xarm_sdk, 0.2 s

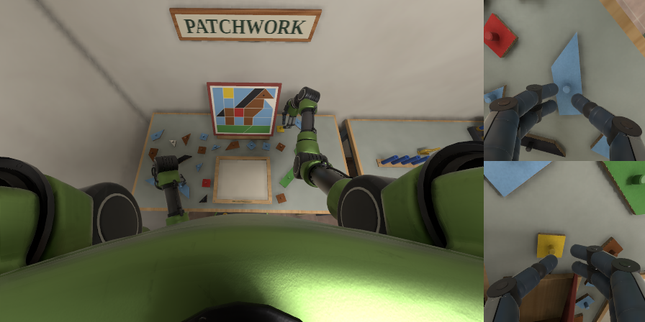R 623 -277 868, -25 14 -96, -95 -21 22, 15, tips 0 -17 146, 12 16 146, -12 16 146. L 284 315 860, 7 -10 -99, -59 80 -12, 16, tips 0 17 146, 12 -16 147, -12 -16 147. Base. Head -2 69. Camera 89 -2 1674, 36 -1 -93, -4 -100 0
right.set_servo_cartesian([623.1, -277.0, 867.9, 167.2, 10.6, -79.8])
right.set_gripper_position(104)
right.move_thumb(0.0, -16.8, 145.6)
right.move_index(11.5, 15.7, 146.1)
right.move_middle(-11.5, 15.7, 146.1)
left.set_servo_cartesian([284.3, 315.2, 859.6, -172.9, -0.1, -143.3])
left.set_gripper_position(105)
left.move_thumb(0.0, 16.9, 145.7)
left.move_index(11.5, -15.7, 146.6)
left.move_middle(-11.5, -15.7, 146.6)
base.move(0.0, 0.0, 0.0)
head.move(-2.1, 68.7)

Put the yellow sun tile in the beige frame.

right.set_servo_cartesian([623.2, -277.0, 867.9, 167.2, 10.5, -79.8])
right.move_index(11.5, 15.8, 146.1)
right.move_middle(-11.5, 15.8, 146.1)
left.set_servo_cartesian([285.4, 320.0, 841.3, -172.9, 0.0, -143.3])
left.set_gripper_position(106)
left.move_thumb(0.0, 17.3, 145.6)
left.move_index(11.5, -16.0, 146.7)
left.move_middle(-11.5, -16.0, 146.7)
base.move(0.1, 0.0, 0.0)
